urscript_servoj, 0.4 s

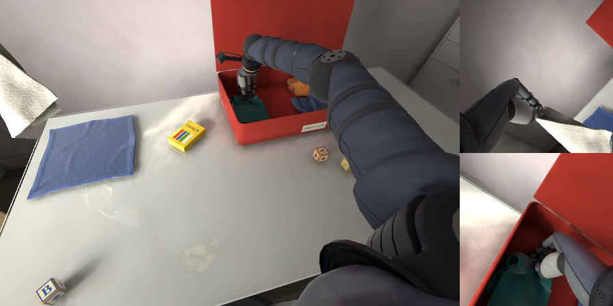R joints 88 32 -111 34 98 -54 24, 720 -412 39, -21 8 -97, 91 -34 -22, 1, tips 12 40 123, 21 56 125, 4 57 125, -12 51 122, -27 53 109. L joints 105 38 -65 84 67 -69 18, 671 163 467, 47 -2 -88, -79 43 -43, 0, tips 13 -37 125, 17 -50 125, 4 -49 127, -13 -47 122, -28 -49 110. Torso joints 581. Base. Head -28 50. Camera 118 -36 548, 57 -30 -77, -47 -88 0
servoj([1.5289, 0.5663, -1.9392, 0.5943, 1.7114, -0.9350, 0.4230]) # right
rq_move(252) # right
set_thumb([0.012, 0.040, 0.123]) # right
set_index([0.021, 0.056, 0.125]) # right
set_middle([0.004, 0.057, 0.125]) # right
set_ring([-0.012, 0.051, 0.122]) # right
set_little([-0.027, 0.053, 0.109]) # right
servoj([1.8263, 0.6616, -1.1358, 1.4707, 1.1763, -1.1999, 0.3068]) # left
rq_move(255) # left
set_thumb([0.013, -0.037, 0.125]) # left
set_index([0.017, -0.050, 0.125]) # left
set_middle([0.004, -0.049, 0.127]) # left
set_ring([-0.013, -0.047, 0.122]) # left
set_little([-0.028, -0.049, 0.110]) # left
set_torso([0.581])
set_base([0.000, 0.000, 0.0000])
set_head([-0.4870, 0.8733])

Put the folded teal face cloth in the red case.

servoj([1.5273, 0.5710, -1.9478, 0.6149, 1.6849, -0.8930, 0.4452]) # right
rq_move(255) # right
set_thumb([0.016, 0.051, 0.119]) # right
set_index([0.020, 0.049, 0.122]) # right
set_middle([0.005, 0.054, 0.124]) # right
set_ring([-0.012, 0.052, 0.122]) # right
set_little([-0.027, 0.055, 0.109]) # right
set_thumb([0.018, -0.064, 0.114]) # left
set_index([0.019, -0.036, 0.120]) # left
set_middle([0.005, -0.040, 0.122]) # left
set_ring([-0.013, -0.048, 0.122]) # left
set_little([-0.028, -0.050, 0.109]) # left
set_base([0.000, 0.000, 0.0006])
set_head([-0.4854, 0.8737])
